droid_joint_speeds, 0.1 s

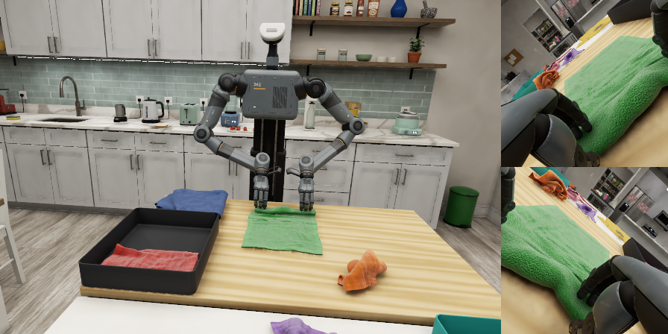R joints 13 30 -82 97 -32 -69 98, 380 -4 811, 16 0 -99, 99 1 16, 28, tips 17 24 124, 26 69 125, 6 69 124, -15 69 121. L joints -4 54 -64 107 -40 -49 100, 377 182 812, 18 1 -98, -98 0 -18, 28, tips 17 -25 124, 26 -69 125, 6 -69 124, -15 -69 121. Torso joints 800. Base. Camera 1736 33 1388, -96 -7 -28, -8 100 3

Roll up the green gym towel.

[0.00, 0.00, 0.00, 0.00, 0.00, 0.00, 0.00, 0.70, 0.000, 0.000, 0.000, 0.000, 0.000, 0.000, 0.000, 0.000, 0.000, 0.000, 0.000, 0.000, 0.00, 0.00, 0.00, 0.00, 0.00, 0.00, 0.00, 0.71, 0.000, 0.000, 0.000, 0.000, 0.000, 0.000, 0.000, 0.000, 0.000, 0.000, 0.000, 0.000, 0.000, 0.000, 0.000, 0.00]
